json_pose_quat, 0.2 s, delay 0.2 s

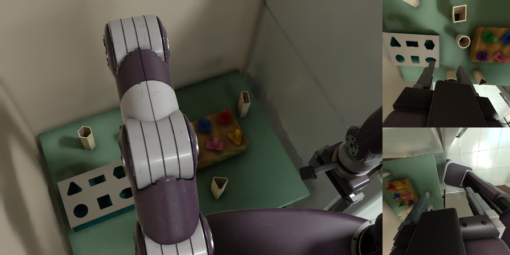R 233 -149 312, 0 0 -100, -91 -42 0, 94. L 380 255 178, 0 0 -100, 24 -97 0, 56. Base. Camera -83 199 1175, 47 -6 -88, -3 -100 5
{"right": {"position": [0.233, -0.149, 0.312], "rotation": [0.000, -0.842, 0.539, 0.001], "gripper": 0.094}, "left": {"position": [0.380, 0.255, 0.178], "rotation": [0.002, -0.992, -0.123, 0.001], "gripper": 0.056}, "base": [0.000, 0.000, 0.000]}

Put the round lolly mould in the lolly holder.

{"right": {"position": [0.230, -0.149, 0.313], "rotation": [0.000, -0.842, 0.539, 0.000]}, "left": {"position": [0.378, 0.255, 0.179], "rotation": [0.001, -0.992, -0.123, 0.001]}, "base": [0.036, -0.023, -0.105]}
